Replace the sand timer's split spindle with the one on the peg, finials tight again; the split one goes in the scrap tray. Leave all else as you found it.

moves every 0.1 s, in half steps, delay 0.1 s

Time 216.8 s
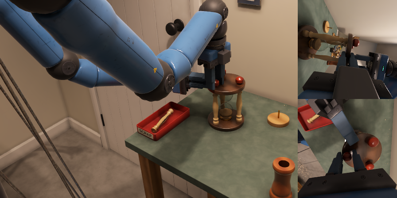C531 R534638490500600500569500572031e489591425 L533640500590500456500400500013e423603486

R499500498500392500500
R500500500500392500500
R500500500500392500500
R500498500500392500500
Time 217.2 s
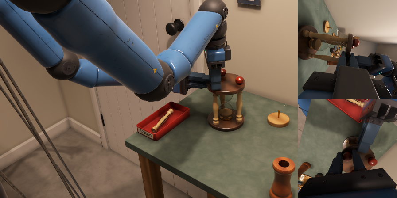C531 R534638490500600500493500600031e489591425 L533640500590500456500400500013e423603486

R500498500500392500500
R500500500500392500500
R500500500500392500500
R499500498500392500500
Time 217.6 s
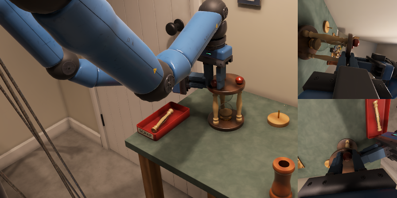C531 R534638490500600500421500562031e489591425 L533640500590500456500400500013e423603486

R499498498500392500500
R500498500500392500500
R500498500500392500500
R500500500500392500500
